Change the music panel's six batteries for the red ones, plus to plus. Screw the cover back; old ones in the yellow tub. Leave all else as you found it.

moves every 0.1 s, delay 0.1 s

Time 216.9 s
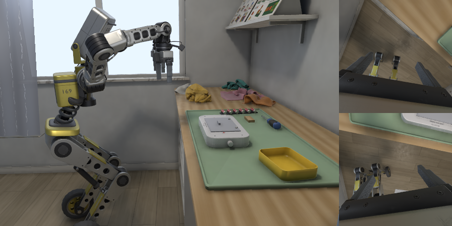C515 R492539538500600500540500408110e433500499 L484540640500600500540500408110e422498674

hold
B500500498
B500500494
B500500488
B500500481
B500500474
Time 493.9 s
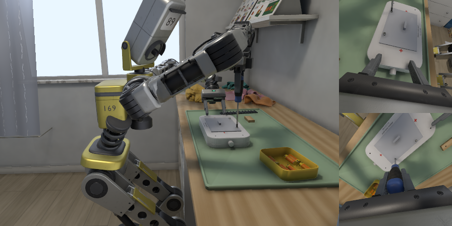C515 R563544488500600501558499582029e532504424 L551579536500566425400500500070e499534626

R501503501499560500500
R502503500500559501500e492487503
R502503499500559501500
R501503500500560500500
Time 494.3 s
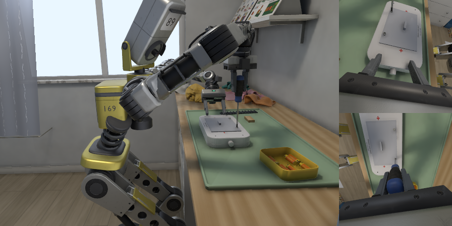C515 R563544488500600500600500508029e529499425 L551579536500566425400500500070e499534626

R501503500499560500500
R501503500500559501500
R501503499500559501500e491487505
R501503500500559501500
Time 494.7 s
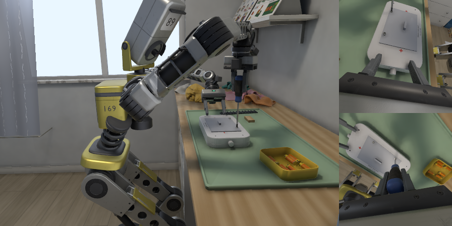C515 R563544488500600500570500429029e526495426 L551579536500566425400500500070e499534626

R500503500500559500500e489486508
R500503500500560500500
R500503500500560501500e494492505
R501503500500559501500e499497502
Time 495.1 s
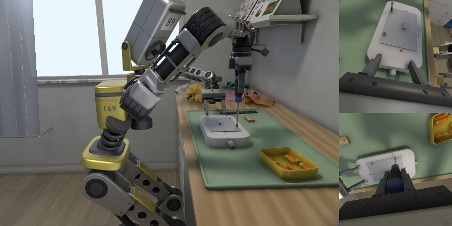C515 R563544487501600500491500400029e521489428 L551579536500566425400500500070e499534626

R500503500500559501500e499499501
R500503500500560500500e498499501
R500503501500560500500e499499501
R501503501500555501500
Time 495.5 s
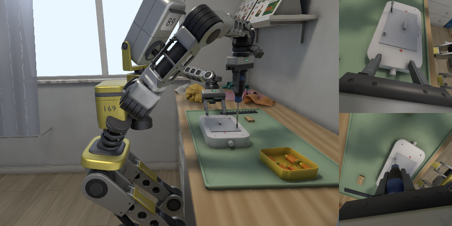C515 R562544487500600500418500443029e520487429 L551579536500566425400500500070e499534626

R501503500500535501500
R501503500500514500500
hold
hold
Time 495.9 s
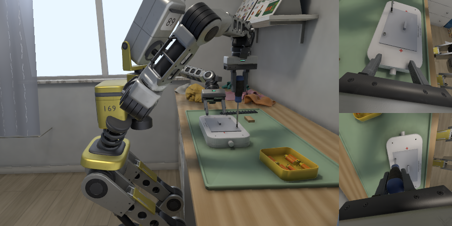C515 R562544487500600500400500492029e519486430 L551579536500566425400500500070e499534626

R501499500
R501496500500496500500
R501495500500476500500
R501498500500455500500e508509494
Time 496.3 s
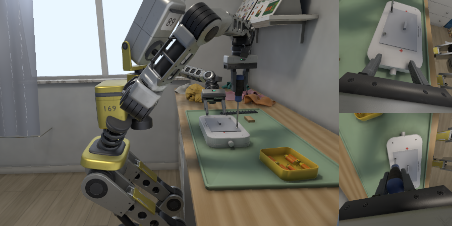C515 R562543487500600500401500485029e519486430 L551579536500566425400500500070e499534626

R501500500500445500500
R501500501500442500500e511513493
R502501500500442500500
R502501500500442500500e511513495
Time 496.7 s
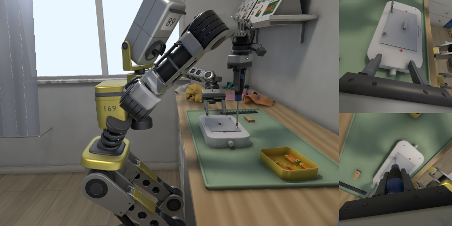C515 R563543487500600500444500417029e523491427 L551579536500566425400500500070e499534626

R501501500500442500500
R501500501500442500500e509512497
R501500501499442500500
R501500501499442500500
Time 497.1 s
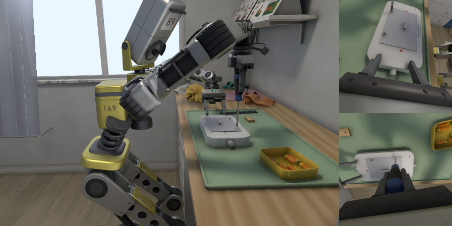C515 R563543487500600500527500404029e528497425 L551579536500566425400500500070e499534626

R501501501500442500500e508512498
R501501501500442500500
R500500501500442500500e506511499
R500500501500442500500
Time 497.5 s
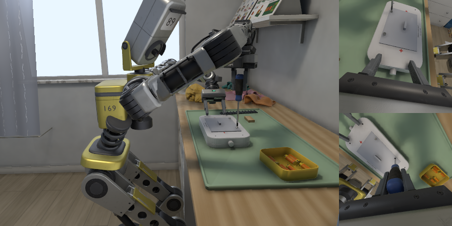C515 R563543488500600500591500458029e532503425 L551579536500566425400500500070e499534626

R500500501500442500500e506510500
R500501501500442500500
R500501501500442500500e504506500
R500500500500442500500e500500500
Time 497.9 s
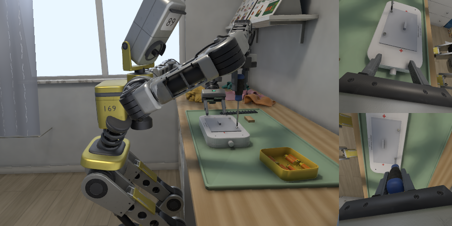C515 R563543488500600500590500543029e534507425 L551579536500566425400500500070e499534626

R500500500500442500500e498498499
R500500500500442500500e499498500
R500501500500441500500
R500502500500445500500e500501499
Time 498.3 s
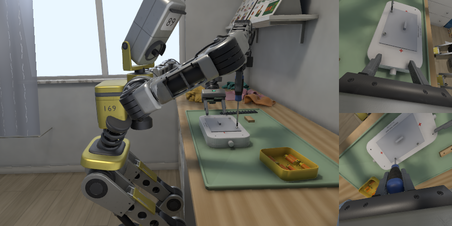C515 R562543488500600500514500599029e535508424 L551579536500566425400500500070e499534626

R501505500500466500500
R501505500500492500500e498497499
R501504500500521500500e496494499
R501503500500543500500e495491500
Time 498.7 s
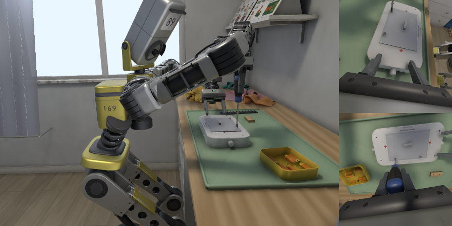C515 R562544488500600500490500600030e534508424 L551579536500566425400500500070e499534626

R501503501499553500500
R502503501499555500500e494490502
R502503500500555500500
R502503500500556500500e493489501
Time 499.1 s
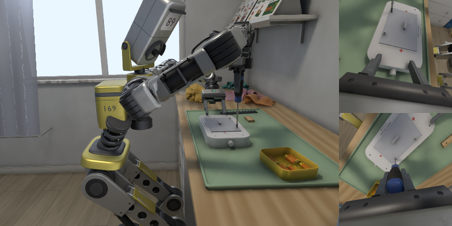C515 R562544488500600500562500579029e532503424 L551579536500566425400500500070e499534626

R502503500500556500500
R502503500499556501500e492488503
R502503500500555501500
R501503500500555500500
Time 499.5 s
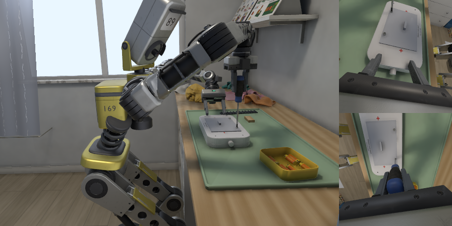C515 R563544488500600500600500508029e529499425 L551579536500566425400500500070e499534626

R501503500499556500500
R501503500500556501500
R501503499500556501500e491488504
R501503499500555500500
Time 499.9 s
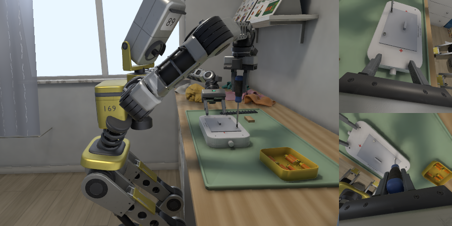C515 R563544488500600500574500433029e526495426 L551579536500566425400500500070e499534626

R500503500499555500500e490487507
R501503500500556501500
R501503500500556501500
R500503500500552500500
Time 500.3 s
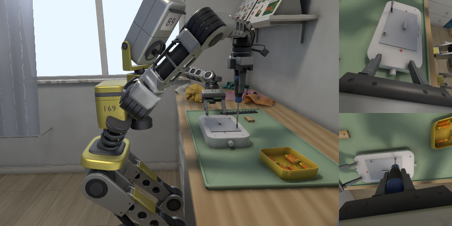C515 R563544487500600500502500400029e522489428 L551579536500566425400500500070e499534626

R500503500500533500500e498497502
hold
R501503500500503501500
hold
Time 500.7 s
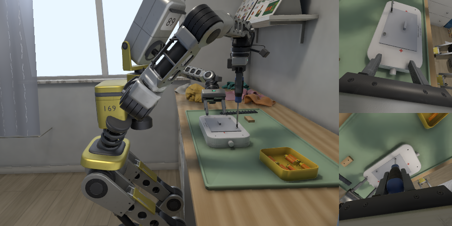C515 R563544487500600500465500406029e520487429 L551579536500566425400500500070e499534626

hold
R501503500500502500500
R501503500500505501500
R501503500500506501500
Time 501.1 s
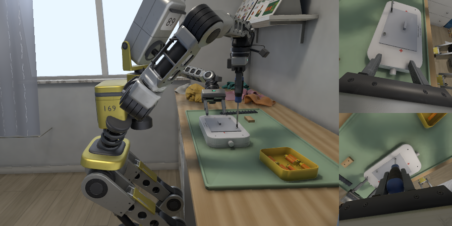C515 R563544487501600500462500407029e520487429 L551579536500566425400500500070e499534626

R501503500500506500500
R501503500500506500500
R501503500500506501500e503503498
R501503500500506501500
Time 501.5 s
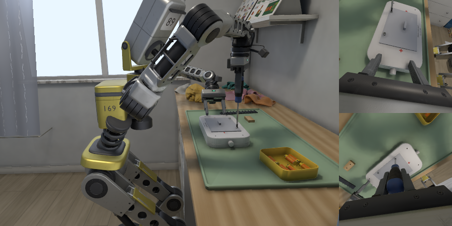C515 R563544487500600500455500411029e520487429 L551579536500566425400500500070e499534626

R501503500500505500500e504505497
R501503500500505500500
R501503500500506500500
R501503500500506500500
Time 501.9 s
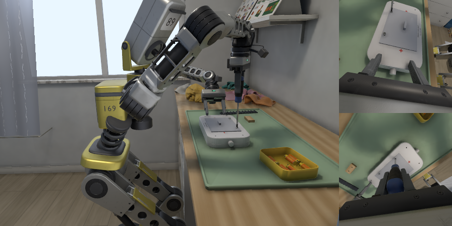C515 R563544487500600500449500414029e521488429 L551579536500566425400500500070e499534626

R501503500500506500500
R501503500500506501500
R501503500500506501500
R501503500500506500500
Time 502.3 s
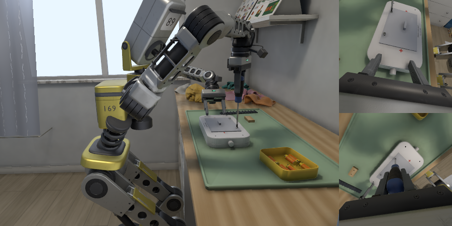C515 R563544487500600500442500418029e521488429 L551579536500566425400500500070e499534626

R501503501500506500500
R501503501500506500500
R501503500500506500500
R501503500500506500500
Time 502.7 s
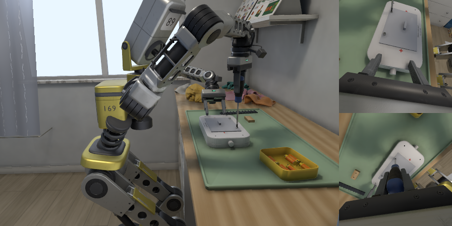C515 R563544487500600500436500423029e520488429 L551579536500566425400500500070e499534626

R501503500500506500500
R501503500500506500500
R501503500500506500500
R501503500500506501500e504504498
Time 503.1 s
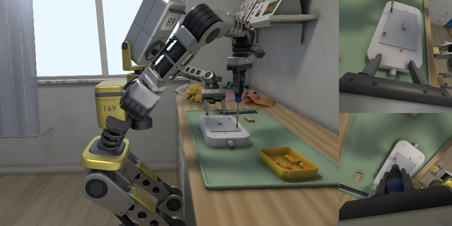C515 R562544487501600500430501429029e520487429 L551579536500566425400500500070e499534626

R501503500500506501500
R501503500500506500500
R501503500500506500500
R501503500500506500500
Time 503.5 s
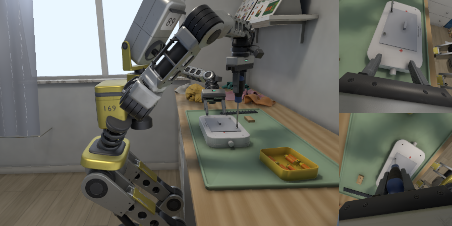C515 R562544487500600500424500435029e520488429 L551579536500566425400500500070e499534626

R501503500500506500500
R501503500500506500500
R501503500500506501500
R501503501500506501500
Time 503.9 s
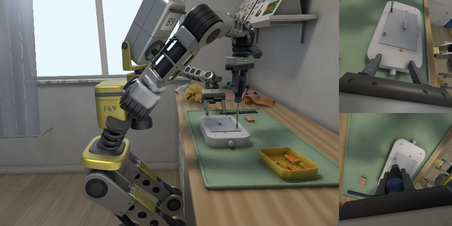C515 R562544487500600500420501440029e520487429 L551579536500566425400500500070e499534626

R501503501500506500500
R501503500500506500500
R501503500500507500500
R501500500500500500500 L501501500500500500500
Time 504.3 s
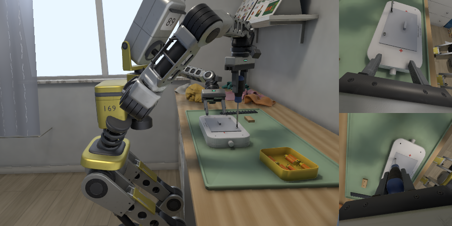C515 R562544487500600500417501445030e520487429 L551579536500566425400500500070e499534626

hold
hold
hold
hold
R500502500 L500502500
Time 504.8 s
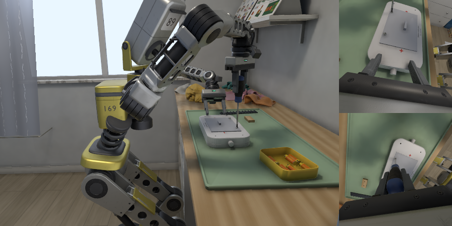C515 R563544487500600500417500444029e520487429 L551579536500566424400500500070e499534626

R501503500 L500504500
L500506500
R501503500 L500508500
hold
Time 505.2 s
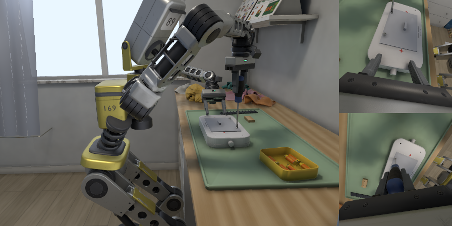C515 R563544487500600500417500444029e520487429 L551579536500565424400500500070e499534626

hold
hold
R501503500499502501500
R501503500499504501500
R501503500500505500500
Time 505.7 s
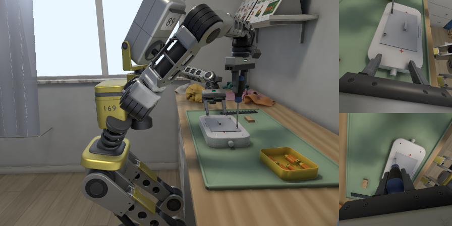C515 R563544488500600500416500445029e520487429 L552579536500565424400500500070e499534626

R501503500500505500500
R501500500500500500500 L501501500500500500500
hold
hold
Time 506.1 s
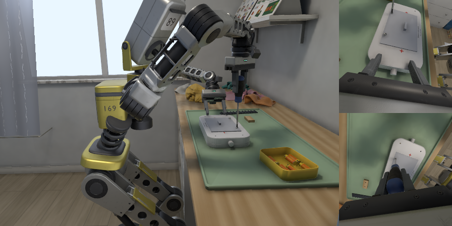C515 R563544488500600500416500446029e520487429 L552579536500564423400500500070e499534626

hold
hold
R500495500 L500502500
R500490500 L500504500
R500488500 L499506500
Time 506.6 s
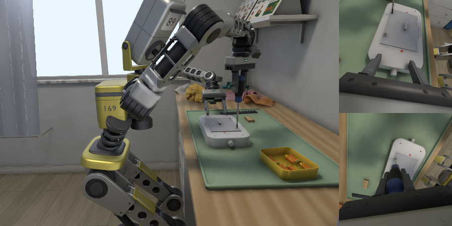C515 R563544488500600500416500446029e520487429 L552579536500564424400500500070e499534626

R500489501500498500500 L499508501
R501491502500490500500
R501492504500479500500 L500508501
R501494508499466501500e507505504
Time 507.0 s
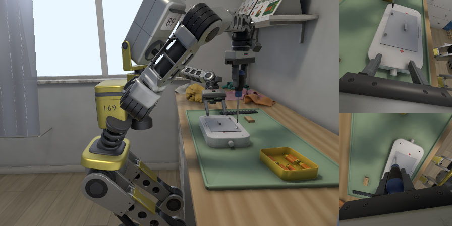C515 R563539488501600500419501441029e520487430 L552579536500564423400500499070e499535626

R501495511499456501500e509506507
R501497513500451500500e511509506
R501499512500448500500e512511505
R501500512500447500500e512511505
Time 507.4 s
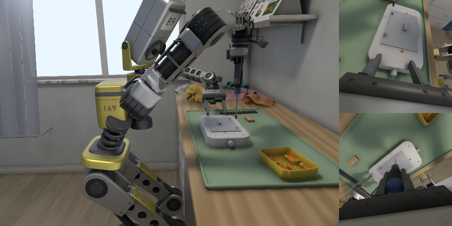C515 R562536492500600500468500405029e523490432 L552579536500563423400500499070e499535626

R501500512500447500500e512511506
R501500511500447501500e511511506
R501500510500447501500e510511507
R501500510500446500500e510510507
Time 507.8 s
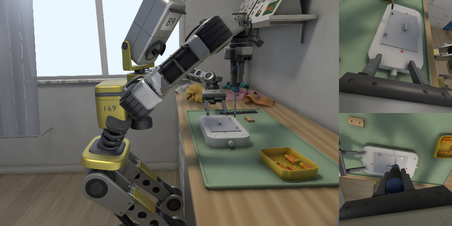C515 R562536497500600500545500411029e529494435 L552579536500563423400500499070e499535626

R501501510500446500500e509510507
R501501510500447500500e509510508
R501500510500447500500e508510508
R501500510500447500500e508509509
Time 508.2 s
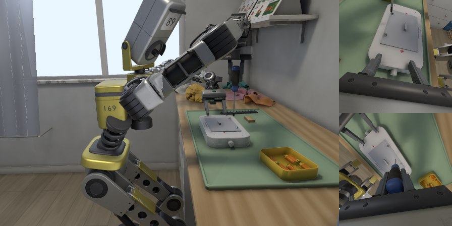C515 R562536501500600500596500471029e533499438 L552579536500563423400500499070e499535626

R501500510500447500500e507509509
R501501510500446500500e505507510
R501501511500446500500e501501510
R501500511500447500500e501500510
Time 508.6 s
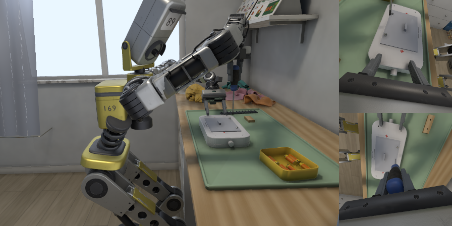C515 R562536505500600500587500549029e535503442 L552579536500563423400500499070e499535626

R501500511500447500500e501500510
R501501511500446500500e501500511
R501500513500447500500e501502512
R501500514500449500500e501503513
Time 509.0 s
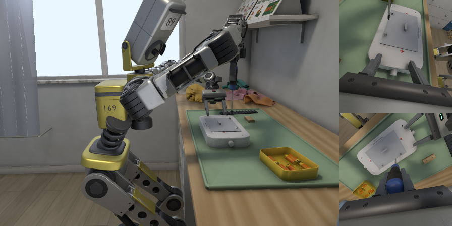C515 R562536511500600500516500599029e536503449 L552579536500563423400500499070e499535626

R501500513500453500500e499499513
R501500511501464500500e500499511
R501500509501476500500e500501508
R500501505500487500500e500501505
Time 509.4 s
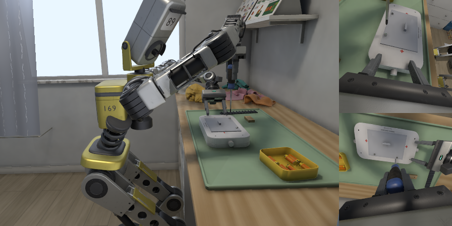C515 R562536516500600500460500592029e536503452 L552579536500563423400500499070e499535626

Re500500502
R501500500
R501500500500500501500
hold
